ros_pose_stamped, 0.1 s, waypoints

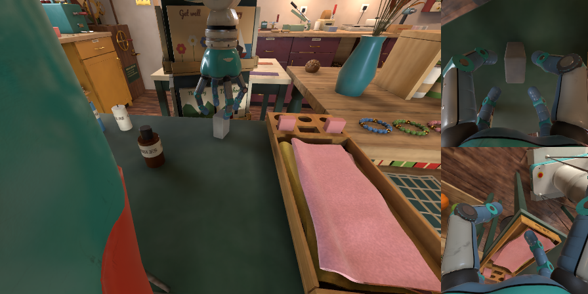R 360 -172 169, 0 2 -100, -57 82 1, 44, tips 0 -29 123, 96 0 109, 0 28 123, -95 0 110. L 361 363 77, 0 0 -100, 94 -34 0, 60, tips 0 36 123, 37 0 123, 0 -36 123, -37 0 123. Base. Head 52 38. Camera 130 68 252, 48 62 -62, 79 -61 0
right_pose: {position: {x: 0.3601, y: -0.1720, z: 0.1694}, orientation: {x: -0.298, y: 0.955, z: 0.007, w: 0.002}}
right_gripper: {position: 0.0441}
right_thumb: {thumb_x: 0.0000, thumb_y: -0.0290, thumb_z: 0.1230}
right_index: {index_x: 0.0960, index_y: 0.0000, index_z: 0.1086}
right_middle: {middle_x: 0.0000, middle_y: 0.0285, middle_z: 0.1229}
right_ring: {ring_x: -0.0951, ring_y: 0.0000, ring_z: 0.1096}
left_pose: {position: {x: 0.3608, y: 0.3634, z: 0.0768}, orientation: {x: -0.819, y: -0.574, z: 0.001, w: 0.002}}
left_gripper: {position: 0.0595}
left_thumb: {thumb_x: 0.0000, thumb_y: 0.0365, thumb_z: 0.1231}
left_index: {index_x: 0.0367, index_y: 0.0000, index_z: 0.1230}
left_middle: {middle_x: 0.0000, middle_y: -0.0365, middle_z: 0.1229}
left_ring: {ring_x: -0.0366, ring_y: 0.0000, ring_z: 0.1229}
base: {forward: 0.0000, left: 0.0000, turn_left: 0.000}
head: {pan: 0.910, tilt: 0.667}

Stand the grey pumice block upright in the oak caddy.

right_pose: {position: {x: 0.3603, y: -0.1720, z: 0.1696}, orientation: {x: -0.298, y: 0.955, z: 0.002, w: 0.002}}
right_gripper: {position: 0.0451}
right_thumb: {thumb_x: 0.0000, thumb_y: -0.0298, thumb_z: 0.1230}
right_index: {index_x: 0.0952, index_y: 0.0000, index_z: 0.1089}
right_middle: {middle_x: 0.0000, middle_y: 0.0288, middle_z: 0.1230}
right_ring: {ring_x: -0.0960, ring_y: 0.0000, ring_z: 0.1089}
left_pose: {position: {x: 0.3616, y: 0.3634, z: 0.0590}, orientation: {x: -0.818, y: -0.575, z: 0.000, w: 0.001}}
left_gripper: {position: 0.0485}
left_thumb: {thumb_x: 0.0000, thumb_y: 0.0303, thumb_z: 0.1231}
left_index: {index_x: 0.0306, index_y: 0.0000, index_z: 0.1230}
left_middle: {middle_x: 0.0000, middle_y: -0.0316, middle_z: 0.1229}
left_ring: {ring_x: -0.0312, ring_y: 0.0000, ring_z: 0.1229}
base: {forward: -0.0002, left: 0.0001, turn_left: -0.001}
head: {pan: 0.900, tilt: 0.669}
